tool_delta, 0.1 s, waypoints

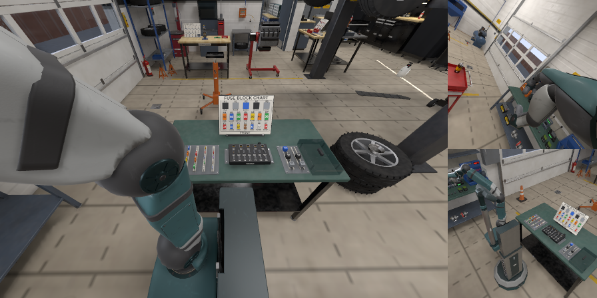R -388 14 -205, -27 91 -31, -66 -41 -63, 18, tips 17 23 107, 17 69 108, 6 44 74. Base. Head -90 47. Camera 817, 0 73 69, 100 0 0

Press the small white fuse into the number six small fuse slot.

R450514530502494512499t500500499i500497500m500500500 B500500500 E503499
